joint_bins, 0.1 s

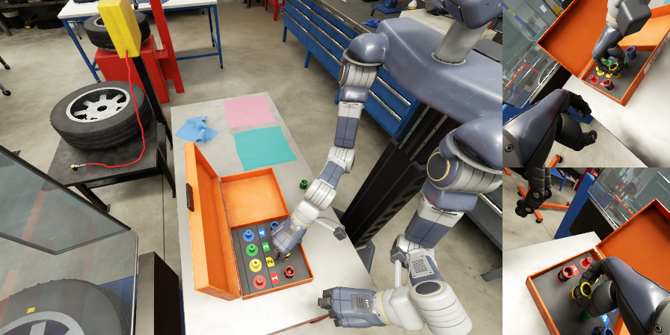R joints -65 35 21 78 -24 -74 17, 446 182 85, 1 0 -100, 90 43 1, 21, tips 16 27 124, 24 62 126, 6 64 125, -10 43 56, -22 42 51. L joints 69 21 -26 113 45 -108 -44, 376 358 144, 0 0 -100, -90 43 0, 33, tips 15 -23 125, 23 -71 126, 7 -71 125, -10 -40 66, -22 -39 60. Torso joints 626. Base. Camera 609 397 817, -16 -61 -77, -97 26 -1

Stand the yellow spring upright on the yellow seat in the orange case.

128 127 128 128 128 129 128 17 128 128 128 128 128 128 128 128 128 128 128 128 128 128 128 128 128 128 128 128 128 128 87 128 128 128 128 128 128 128 128 128 128 128 128 128 128 128 128 128 128 128
